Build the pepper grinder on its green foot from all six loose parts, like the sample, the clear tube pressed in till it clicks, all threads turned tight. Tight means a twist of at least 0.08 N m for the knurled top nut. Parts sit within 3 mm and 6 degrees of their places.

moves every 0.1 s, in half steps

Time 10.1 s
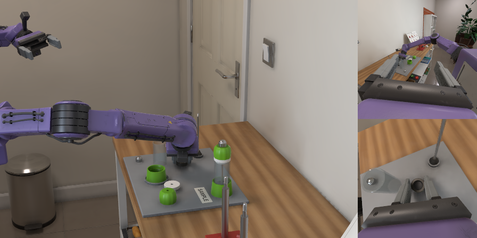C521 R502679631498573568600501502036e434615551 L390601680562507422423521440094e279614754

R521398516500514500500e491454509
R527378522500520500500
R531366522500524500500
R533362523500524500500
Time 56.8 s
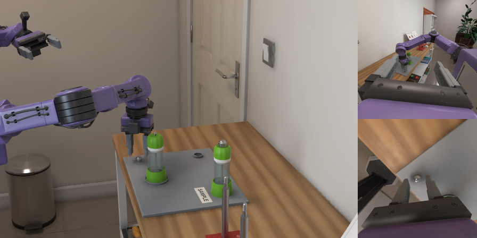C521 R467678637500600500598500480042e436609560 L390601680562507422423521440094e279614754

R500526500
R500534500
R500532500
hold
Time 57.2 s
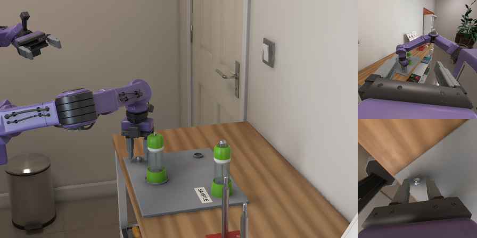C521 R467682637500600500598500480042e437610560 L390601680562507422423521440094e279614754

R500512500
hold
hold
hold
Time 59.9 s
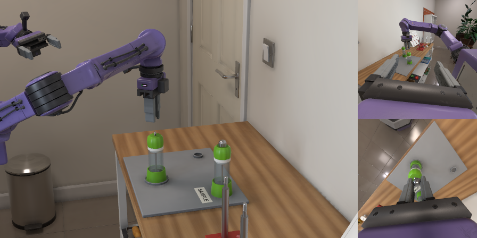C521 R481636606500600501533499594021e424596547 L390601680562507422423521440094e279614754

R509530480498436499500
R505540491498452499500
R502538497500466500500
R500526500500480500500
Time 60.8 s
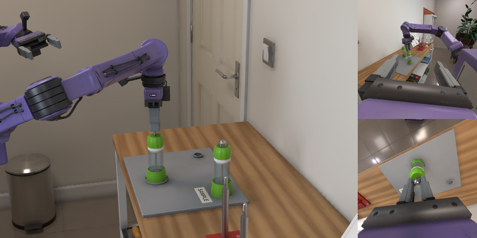C521 R483642603500600500500500600021e424598545 L390601680562507422423521440094e279614754

R501508498500512500500
R501512498500518500500
R500514500500518500500
R500516500
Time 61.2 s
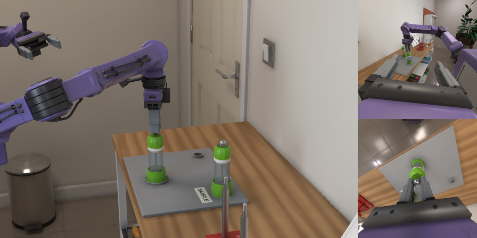C521 R483644603500600500505500600021e424599544 L390601680562507422423521440094e279614754

R500518500
R500516500
hold
hold
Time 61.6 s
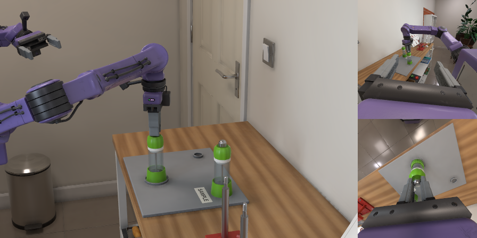C521 R483646603500600500509500600021e424600544 L390601680562507422423521440094e279614754

hold
hold
R501508498500550500500
R500510500500598500500
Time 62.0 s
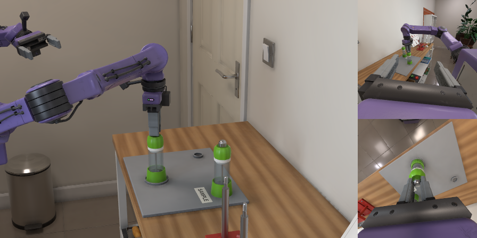C521 R483646603500600500518500598021e424600544 L389601680562507422423521440094e279614754

R500510500500642500500
R500510500500660500500
R501510498502668501500
R501510498502672501500
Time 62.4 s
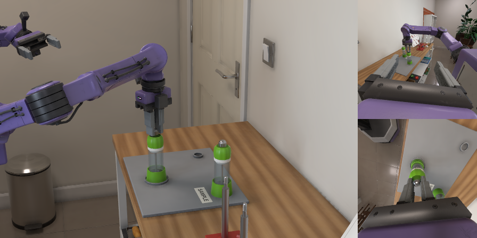C521 R482646603500600500583500556021e425601544 L389601680562507422423521440094e279614754

R501510498502672501500e506520494
R501510498500672500500e507520495
R501510498500672500500
R501510498499672502500
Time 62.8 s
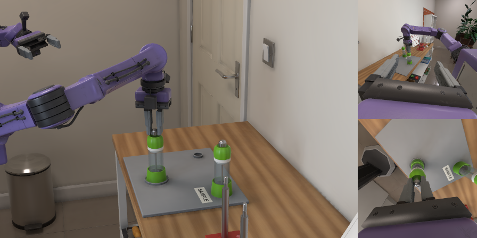C521 R482646603501600500596499472021e425603543 L389601680562507422423521440094e279614754

R501510498500672500500
R501510498499672502500
R501510498500674500500
R501510498499674502500
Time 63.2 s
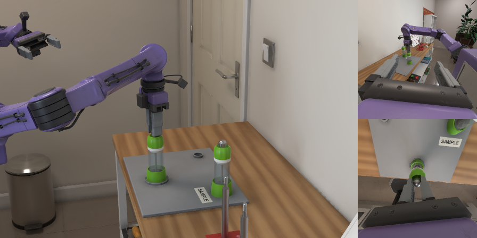C521 R482646603501600500539500408021e426605543 L389601680562507422423521440094e279614754

R501510498499674502500
R501510498499672502500
R501510498499672502500
R501510498499672502500
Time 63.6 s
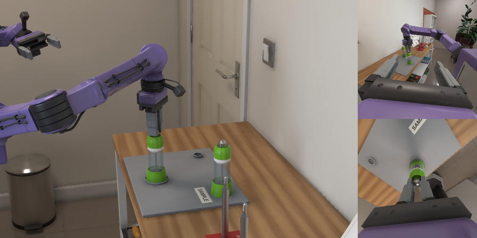C521 R483646603501600500454500411021e426606543 L389601680562507422423521440094e279614754

R501510498500672500500
R501510498499672502500
R501510498499672502500
R501510498501672503500
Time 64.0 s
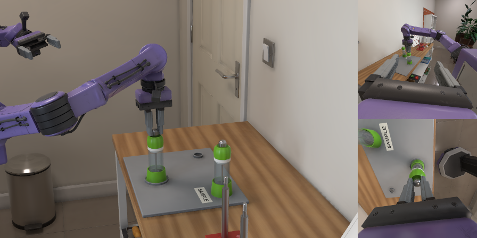C521 R483646603501600500405501468021e427608543 L389601680562507422423521440094e279614754

R500510500502672501500
R500510500500672500500e505522498
R500510500499672502500
R501510498501666503500
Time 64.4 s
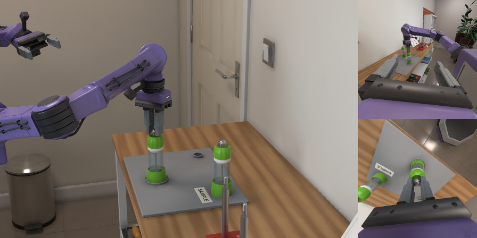C521 R482646603501600500415501553021e428610543 L389601680562507422423521440094e279614754

R501506498501624503500
R501500498501576503500
hold
hold
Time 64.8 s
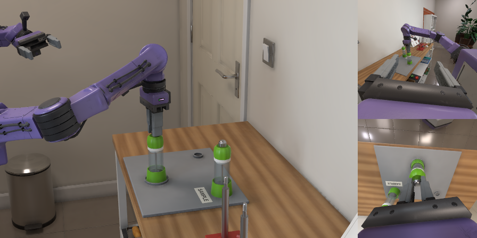C521 R483646603500600500454500589021e428611543 L390601680562507422423521440094e279614754

hold
R500500500500502500500
hold
hold
R500500500500500500510
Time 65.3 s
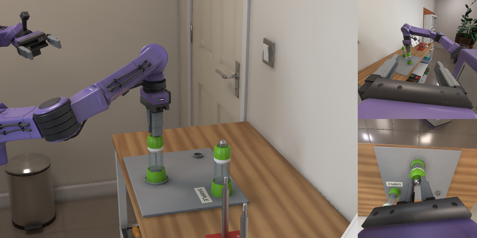C521 R483646603500600500455500589021e428611543 L390601680562507422423521440094e279614754

hold
hold
hold
R500500500500492500500
R500500500500454500500
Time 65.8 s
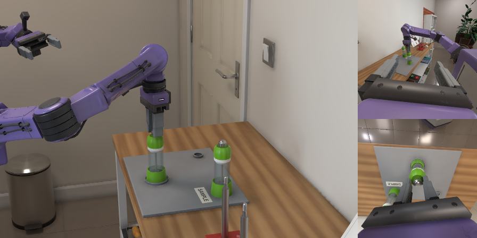C521 R483646603500600500454500589031e428611543 L390601680562507422423521440094e279614754

R500500500500408500500
R500500500500368500500
R500500500500348500500
R500500500500340500500
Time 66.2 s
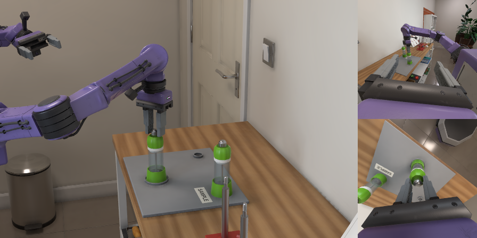C521 R483646603500600500410500544031e428610543 L390601680562507422423521440094e279614754

R500498500500338500500
R500500500500336500500
R500498500500336500500
R498500499500336500500
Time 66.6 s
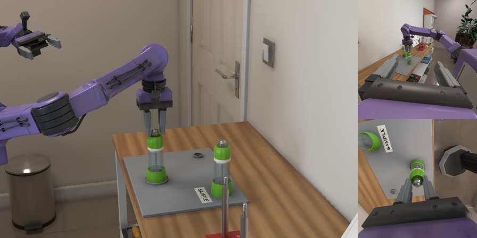C521 R483646603500600500404499473031e427608543 L390601680562507422423521440094e279614754

R500500500501336498500
R500500500501336498500
R500500500500336500500
R500500500500336500500
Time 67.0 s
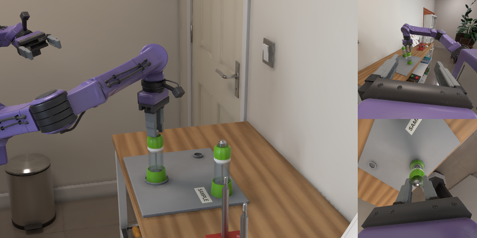C521 R483646603500600500466500406031e426606543 L390601680562507422423521440094e279614754

R500500500500334500500
R499500502500336500500
R500500500500336500500
R500500500500336500500
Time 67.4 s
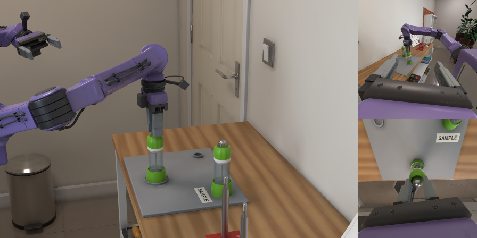C521 R483646603500600500548500412031e426604543 L390601680562507422423521440094e279614754

R498500499500336500500
R500498500500336500500e498496499
R500500500500336500500
R500498500500336500500
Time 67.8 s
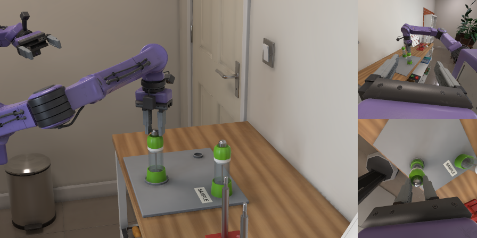C521 R483646603500600500597500478031e425603543 L390601680562507422423521440094e279614754

R500500500500336500500
R500500500500334500500
R500500500500334500500
R500500500500334500500
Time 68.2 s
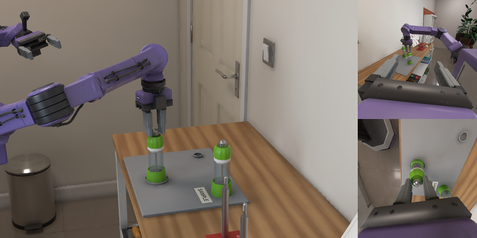C521 R483646603500600500581500559031e425602543 L390601680562507422423521440094e279614754

R500500500500344500500
R498500499500384500500
R498500499499430502500
hold
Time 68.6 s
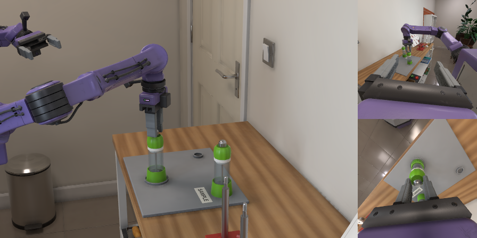C521 R483646603500600500534500594031e424601543 L390601680562507422423521440094e279614754

hold
R500500500500496500500
hold
hold
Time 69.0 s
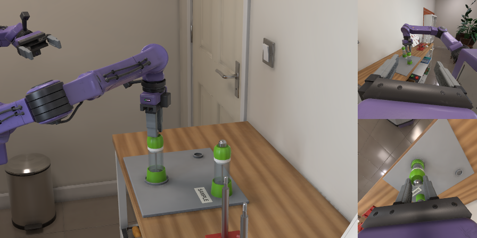C521 R483646603500600500531500595031e424600544 L390601680562507422423521440094e279614754

R500500500500500500469
hold
hold
hold
R500500500500508500500
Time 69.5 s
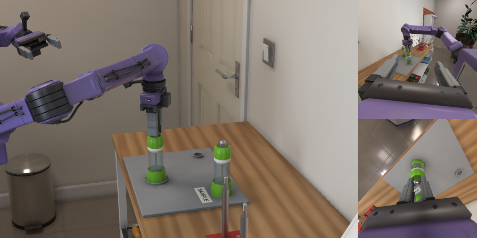C521 R483646603500600500531500595021e424600544 L390601680562507422423521440094e279614754

R500504500500548500500
R500508500500594500500
R500510500500632500500
R500510500500652500500
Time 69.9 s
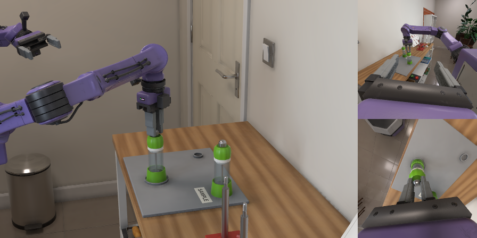C521 R483646603500600500569500572021e424601544 L389601680562507422423521440094e279614754

R500510500500660500500
R501510498500664500500
R501510498500666500500
R501510498500666500500e506520497
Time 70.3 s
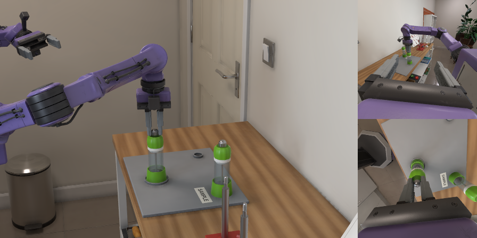C521 R482646603500600500600500498021e425602543 L389601680562507422423521440094e279614754

R501510498500666500500
R501510498500666500500
R501510498500666500500
R501510498499666502500
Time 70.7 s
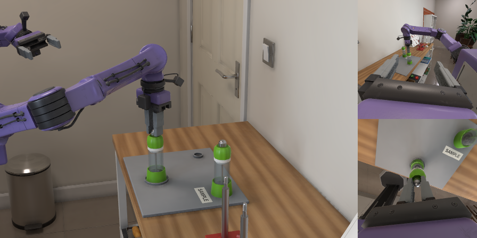C521 R482646603501600500564500423021e426604543 L389601680562507422423521440094e279614754

R501510498499666502500
R501510498499666502500
R501510498499666502500
R501510498499664502500
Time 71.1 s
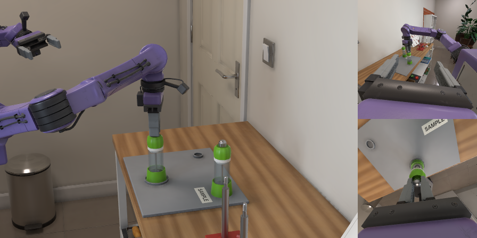C521 R482646603500600500485500401021e426606543 L389601680562507422423521440094e279614754

R501510498499664502500
R501510498499664502500
R501510498499666502500
R501510498499666502500
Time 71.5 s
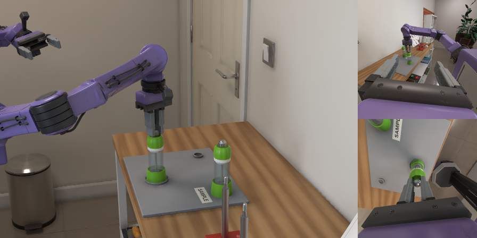C521 R483646603500600500416500445021e427607543 L389601680562507422423521440094e279614754

R501510498499666502500
R501510498500666500500
R501510498499666502500
R500510500499666502500
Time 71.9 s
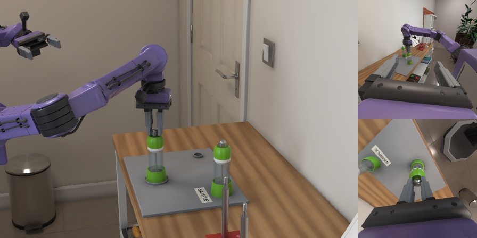C521 R483646603500600500404500526021e427608543 L389601680562507422423521440094e279614754

R500510500499666502500
R500510500500658500500
R501506498502618501500
R501500498502572501500
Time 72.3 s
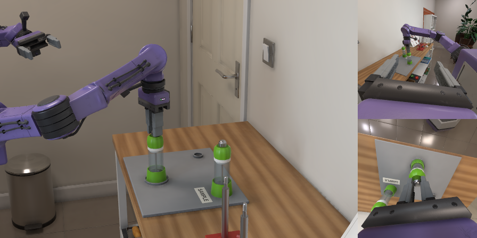C521 R483646603501600500447500585021e428610543 L389601680562507422423521440094e279614754

hold
hold
hold
hold
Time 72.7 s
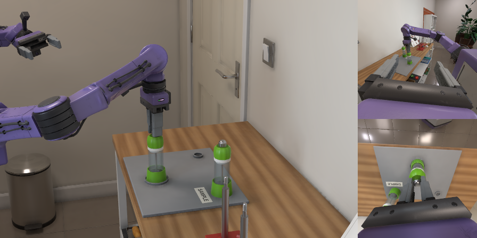C521 R483646603500600500455500589021e428610543 L390601680562507422423521440094e279614754

hold
R500500500500500500511
hold
hold
hold
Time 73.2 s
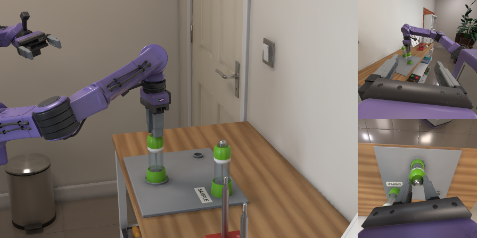C521 R483646603500600500455500589032e428610543 L390601680562507422423521440094e279614754

R500500500500476500500
R500500500500430500500
R500500500500386500500e500498500
R500500500500356500500
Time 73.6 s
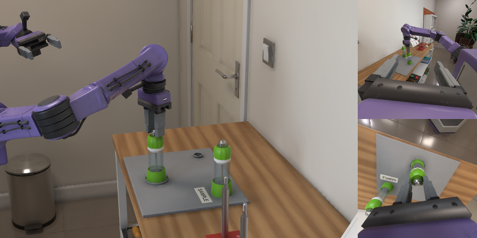C521 R483646603500600500428500569032e427610543 L390601680562507422423521440094e279614754

R498500499500342500500
R500500500500338500500
R500500500500336500500
R499498502500336500500
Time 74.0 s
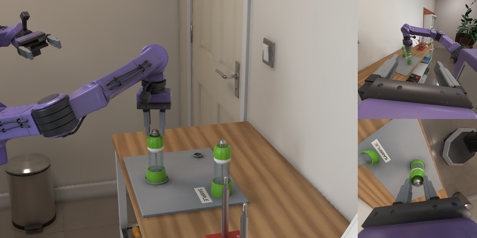C521 R483646603500600500400500494032e427609543 L390601680562507422423521440094e279614754

R500500500500336500500
R500500500500336500500
R500500500500336500500
R500500500500336500500
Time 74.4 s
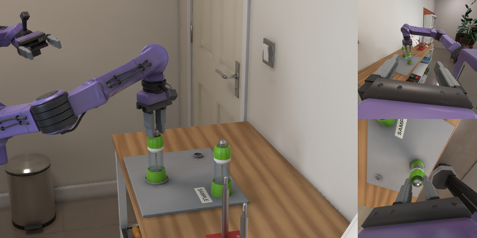C521 R483646603499600500438500421032e427607543 L390601680562507422423521440094e279614754

R500500500500336500500
R500498500501336498500
R498500499500336500500
R498500499500336500500
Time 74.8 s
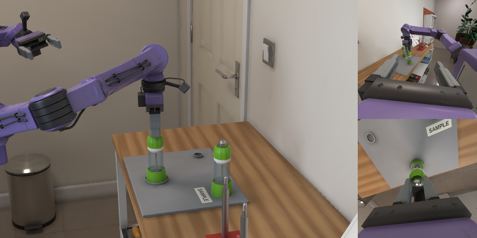C521 R483646603500600500518500402032e426605543 L390601680562507422423521440094e279614754

R500500500500336500500
R500500500500336500500
R500498500502336501500
R500500500502336501500
